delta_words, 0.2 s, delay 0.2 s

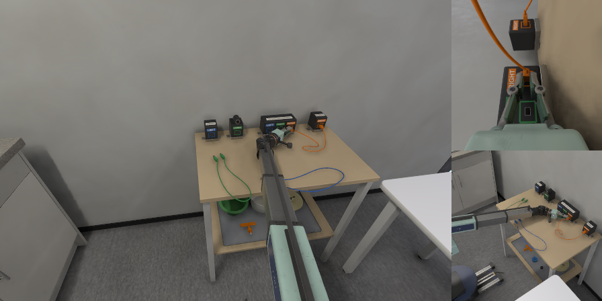R 367 662 1063, 75 0 66, 0 100 0, 11. Base. Camera 709, 0 61 79, 100 0 0

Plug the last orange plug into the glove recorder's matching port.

R right 1 away 1 tipaway 0 open 15 B500500500
